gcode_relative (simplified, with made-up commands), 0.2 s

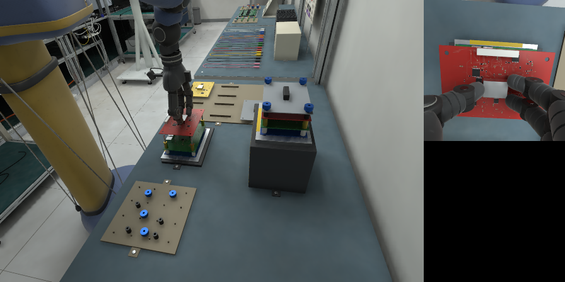R 505 -353 126, 0 0 -100, 30 95 0, 29, tips 0 -25 176, 15 27 178, -15 27 178. Base. Camera 570 -1029 538, 3 78 -62, 99 -10 -7

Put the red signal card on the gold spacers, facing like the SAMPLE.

G91 G1 X0.3 Y-0.7 Z-4.3 A0.0 B0.0 C0.0 S14.2
